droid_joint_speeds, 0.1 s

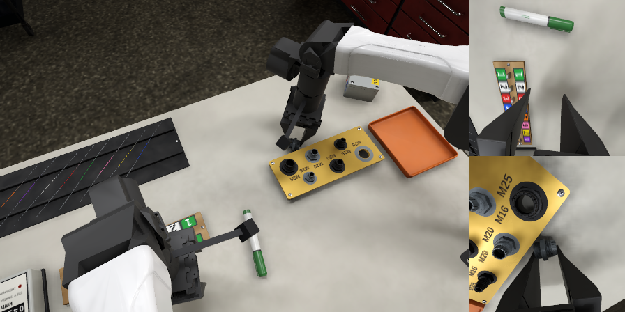R joints 23 53 50 77 90 74, 479 -78 22, 0 1 -100, 78 63 0, 30. L joints 2 3 106 71 89 72, 331 246 102, 0 -1 -100, -94 34 -1, 51. Camera 241 217 612, 42 -23 -88, -52 -85 -3

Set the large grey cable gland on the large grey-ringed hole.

[0.00, 0.03, -0.19, 0.20, 0.01, -0.03, 0.73, 0.00, 0.00, 0.00, 0.00, 0.00, 0.00, 0.32]
